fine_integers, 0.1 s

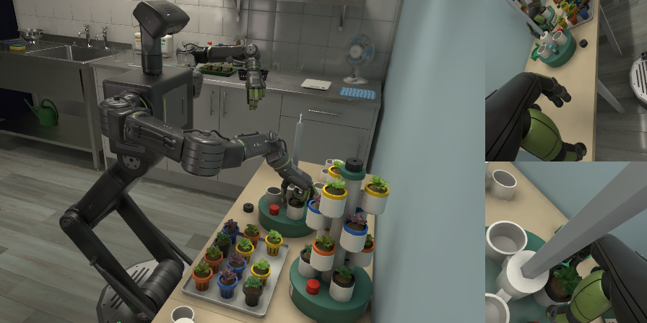R 530 -15 115, 1 1 -100, 98 17 1, 63, tips 15 8 124, 24 86 125, 7 86 125, -10 41 62, -22 40 56. L 223 448 261, 0 -1 -100, -49 87 -1, 61, tips 15 -8 124, 23 -85 125, 7 -85 125, -10 -40 66, -21 -39 60. Base. Camera 649 -1027 734, -26 86 -44, 95 32 6
52995,-1531,11541,20204,24041,262,6334,1483,761,12422,2381,8579,12532,667,8611,12545,-997,4085,6221,-2201,3972,5626,22254,44849,26097,-7927,30393,-100,6148,1536,-837,12441,2332,-8489,12540,664,-8481,12480,-983,-4019,6614,-2143,-3877,5977,0,0,0

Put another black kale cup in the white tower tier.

52984,-1521,12394,20202,24042,263,6357,1492,740,12426,2378,8600,12532,662,8653,12549,-997,4087,6414,-2100,3959,5751,22252,44861,26091,-7926,30388,-96,6153,1559,-860,12442,2332,-8540,12536,661,-8494,12481,-987,-4027,6574,-2121,-3872,5980,-7,-8,0
